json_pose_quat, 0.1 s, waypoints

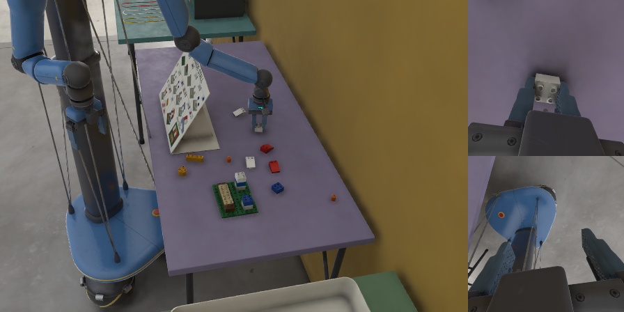R 230 -230 1025, 0 0 -100, 0 -100 0, 94. L 421 434 787, 0 0 -100, 80 61 0, 30. Base. Camera 1278 -907 1969, -45 62 -65, 79 61 4
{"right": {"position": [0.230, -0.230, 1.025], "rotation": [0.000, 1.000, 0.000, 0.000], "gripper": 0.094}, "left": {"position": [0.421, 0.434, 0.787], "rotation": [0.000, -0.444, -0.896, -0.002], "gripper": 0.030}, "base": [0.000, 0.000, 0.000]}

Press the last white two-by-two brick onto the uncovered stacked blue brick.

{"right": {"position": [0.229, -0.231, 1.025]}, "left": {"position": [0.425, 0.427, 0.812], "rotation": [0.001, -0.445, -0.896, -0.001], "gripper": 0.000}, "base": [0.000, 0.000, 0.001]}
